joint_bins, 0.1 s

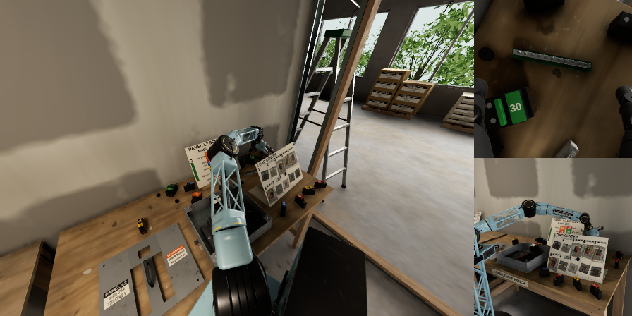R joints 45 71 -54 55 53 49 89, 429 -937 106, 2 -44 -90, -100 -6 1, 152, tips 0 -93 176, 30 125 157, 0 90 178, -30 125 157. Torso joints 524. Base. Camera -13 128 834, 44 -70 -56, -84 -54 0

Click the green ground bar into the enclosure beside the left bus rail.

129 132 127 124 128 128 136 255 128 128 128 128 128 128 128 128 128 128 128 128 128 128 128 128
